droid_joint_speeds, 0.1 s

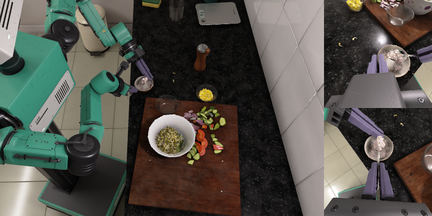R joints 79 -9 -112 107 40 -55 -114, 272 272 56, 19 54 -82, 94 -35 -1, 6. L joints 53 123 -118 128 36 20 31, 304 371 33, 69 -36 -63, -30 -93 19, 4. Torso joints 843. Camera 612 -341 1021, -17 50 -85, 94 33 0

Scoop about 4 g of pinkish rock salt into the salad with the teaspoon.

[0.18, 0.06, 0.20, 0.19, 0.21, -0.15, -0.01, 1.00, 0.00, 0.00, 0.00, 0.00, 0.00, 0.00, 0.00, 0.99, 0.000]
